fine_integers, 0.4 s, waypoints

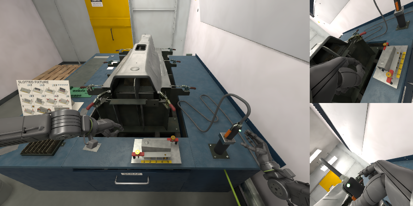R 456 -435 990, 66 73 18, 73 -68 10, 74, tips 12 -5 104, 18 80 107, 3 84 106, -11 84 102, -23 81 89. L 421 182 1047, 0 0 -100, -86 51 0, 0, tips 28 -66 79, 24 -92 102, 5 -34 54, -8 -32 50, -19 -31 46. Base. Head 0 40. Camera 138 -1 1475, 76 0 -65, 0 -100 0
45585,-43465,98992,-15310,-7744,-19286,7447,1235,-493,10448,1753,8028,10680,336,8400,10559,-1069,8401,10191,-2268,8069,8940,42145,18242,104657,15585,-27226,8,0,2758,-6563,7920,2418,-9226,10160,450,-3362,5382,-804,-3152,4950,-1854,-3129,4582,0,0,0,7,6996

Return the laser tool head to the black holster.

39103,-38307,103903,-18544,-8628,-17590,7497,1234,-553,10448,1778,8396,10550,279,8408,10552,-1054,8363,10179,-2332,8343,8758,42153,18271,104657,15589,-27228,12,0,2782,-6606,7912,2455,-9212,10159,456,-3426,5404,-805,-3156,4944,-1874,-3196,4554,-4,10,1,26,6991
